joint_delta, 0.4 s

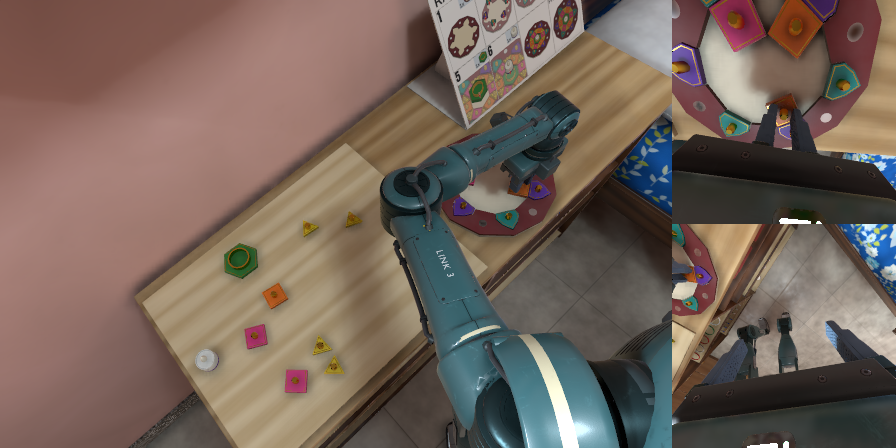R joints 105 52 -89 121 -75 97 -110, 371 -189 1053, 0 0 -100, 0 -100 0, 110. L joints 78 16 -92 77 80 -82 93, 504 42 852, 0 -1 -100, 51 -86 0, 20. Torso joints 390. Base. Camera 45 357 1668, 44 8 -89, -5 -99 -11

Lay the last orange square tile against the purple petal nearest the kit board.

R500500500500500500500500 L534540526558524456507500 B500500500
